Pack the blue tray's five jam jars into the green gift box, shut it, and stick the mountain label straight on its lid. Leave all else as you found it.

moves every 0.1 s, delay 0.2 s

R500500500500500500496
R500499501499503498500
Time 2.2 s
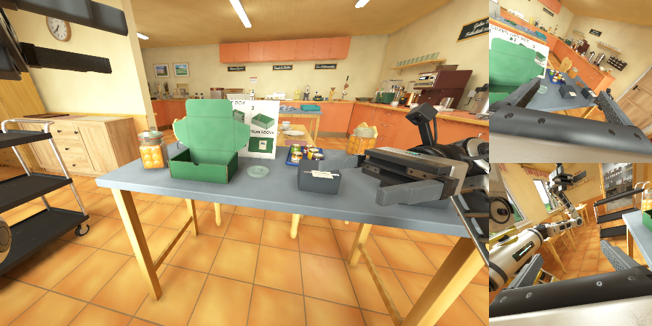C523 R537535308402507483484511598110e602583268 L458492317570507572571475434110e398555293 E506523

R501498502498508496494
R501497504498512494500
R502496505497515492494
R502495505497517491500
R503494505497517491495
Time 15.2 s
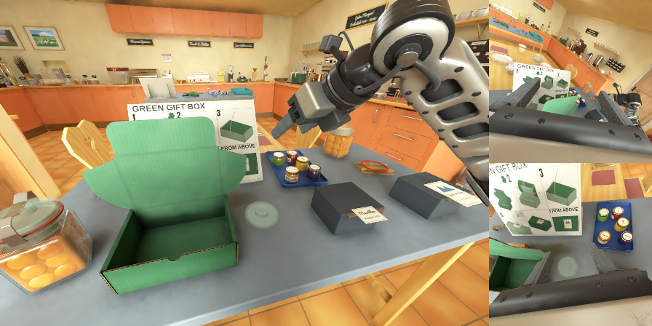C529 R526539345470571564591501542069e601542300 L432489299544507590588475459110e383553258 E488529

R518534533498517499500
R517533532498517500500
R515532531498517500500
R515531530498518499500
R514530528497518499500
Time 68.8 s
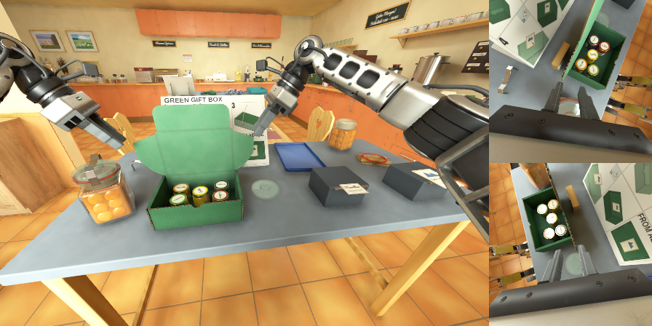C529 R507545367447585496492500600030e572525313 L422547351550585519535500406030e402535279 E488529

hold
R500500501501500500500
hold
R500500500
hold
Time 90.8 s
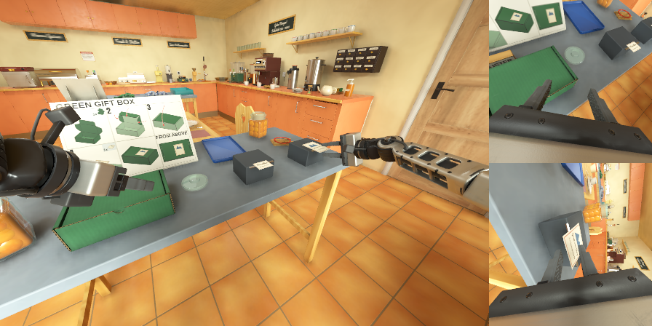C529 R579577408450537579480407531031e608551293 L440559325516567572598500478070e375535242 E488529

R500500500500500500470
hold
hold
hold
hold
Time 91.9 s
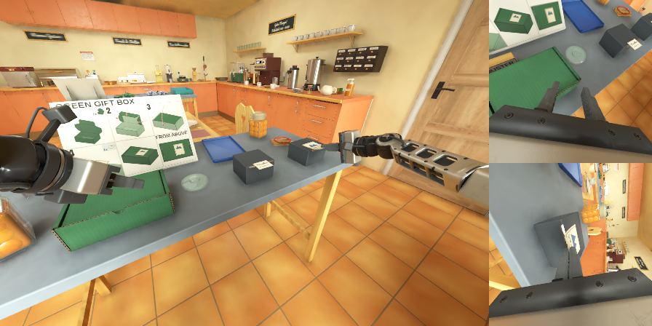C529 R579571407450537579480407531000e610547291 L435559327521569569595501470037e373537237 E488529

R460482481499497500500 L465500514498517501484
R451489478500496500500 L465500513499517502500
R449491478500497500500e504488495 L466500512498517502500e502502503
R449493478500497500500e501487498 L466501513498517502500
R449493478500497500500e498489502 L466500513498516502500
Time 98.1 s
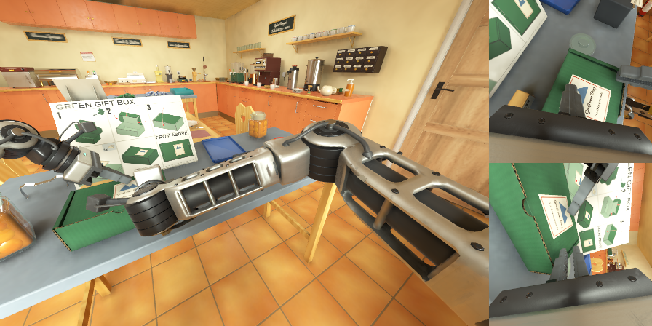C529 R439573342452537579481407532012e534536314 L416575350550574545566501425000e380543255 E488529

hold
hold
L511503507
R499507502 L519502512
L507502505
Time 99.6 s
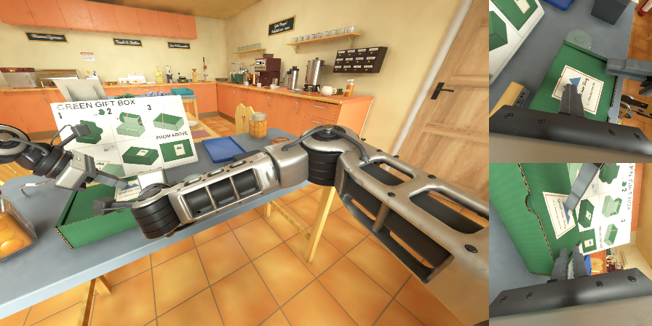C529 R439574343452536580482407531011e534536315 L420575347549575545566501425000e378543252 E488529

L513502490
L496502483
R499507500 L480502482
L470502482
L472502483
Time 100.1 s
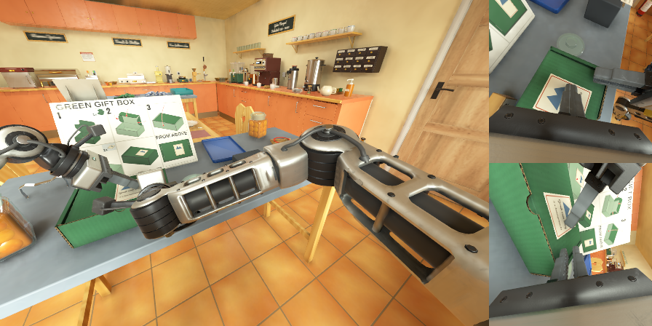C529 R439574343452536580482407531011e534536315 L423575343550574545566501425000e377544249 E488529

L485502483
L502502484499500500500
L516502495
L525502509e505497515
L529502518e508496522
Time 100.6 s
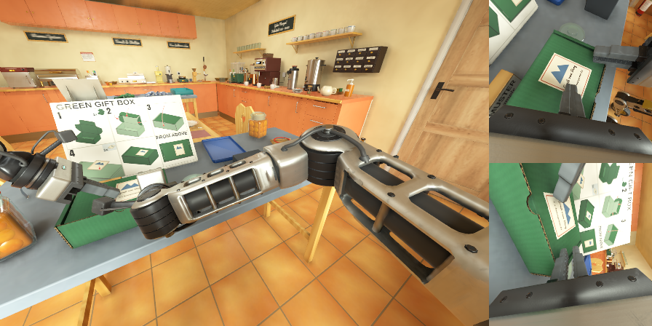C529 R439574343452536580482407531011e534536315 L419575336550574545566500425000e374544242 E488529

L529502517
L523502504
L513502491
L496502484
L481502483
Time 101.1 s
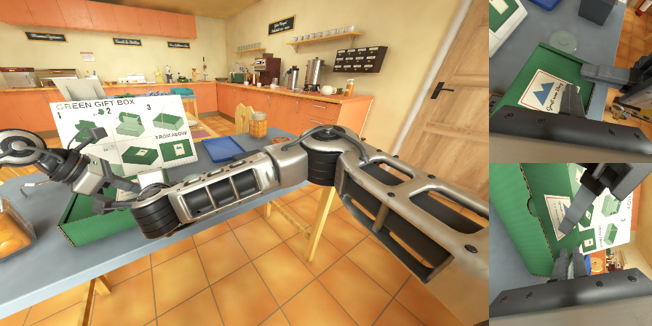C529 R439574343452536580482407531011e534536315 L431575339550574545566501425000e376543248 E488529

L471502483
L470502484
L480502490
hold
L497502500
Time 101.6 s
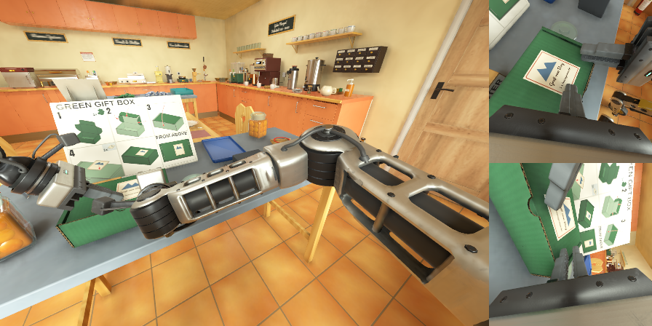C529 R439574343451536580482407531011e534536315 L421575331551574545566500425000e373543238 E488529

hold
L497500500
L496489500
R501505500 L495475498500500500517
R502493499 L490464492
R507478497499500499515 L484461485500500501526
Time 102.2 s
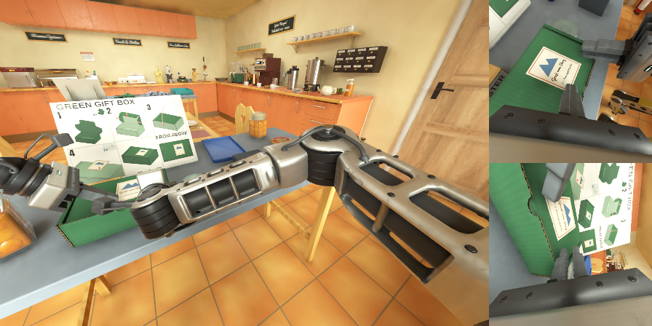C529 R439574343451536580482407531011e534536315 L419572330551574544566500425000e373542237 E488529

R519466499 L480460480
R532465501500500500515 L479463478500500500512
R540467505 L482470481
R541470505499500499509 L487478486
R535475505 L493488492
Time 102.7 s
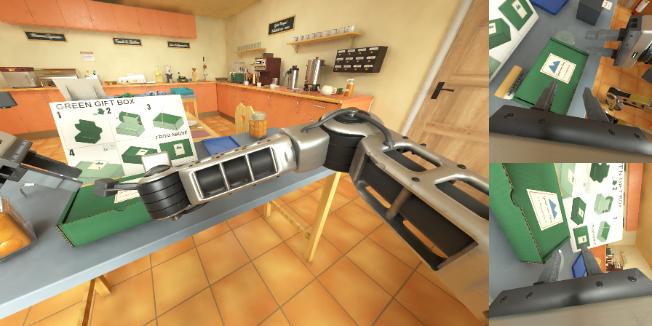C529 R449560343452537579481407531041e547527316 L410552321550574545566500425050e371538230 E488529

R526481504
R514490502e515492497
R505497501e505495498
hold
hold
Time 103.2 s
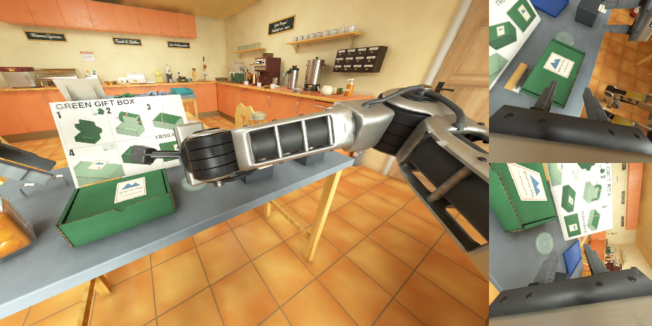C529 R463550344452538579480407532050e560521314 L408548318550574544566500425050e371537229 E488529

hold
hold
R500500500
hold
hold
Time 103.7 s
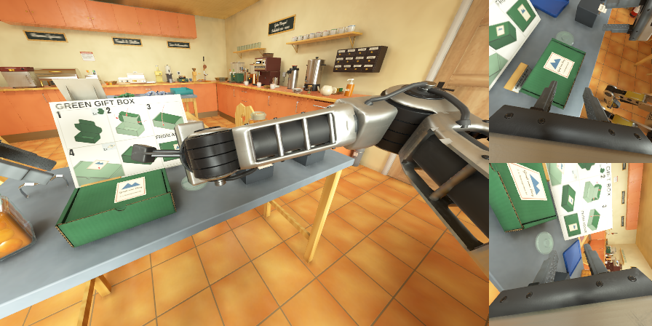C529 R463550345452538579480407532050e560521314 L408548318550574544566500425050e371537229 E488529

hold
hold
hold
hold
hold
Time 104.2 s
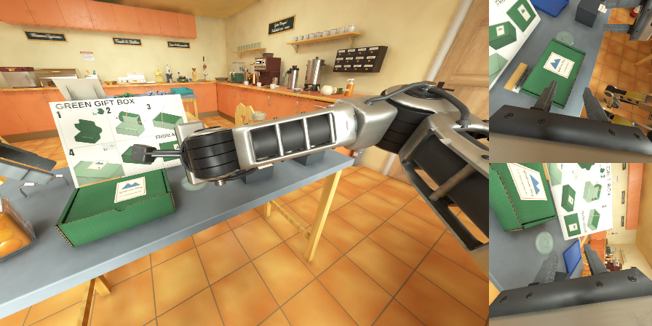C529 R463550345452538579480407532050e560521314 L408548318550574544566500425050e371537229 E488529

done
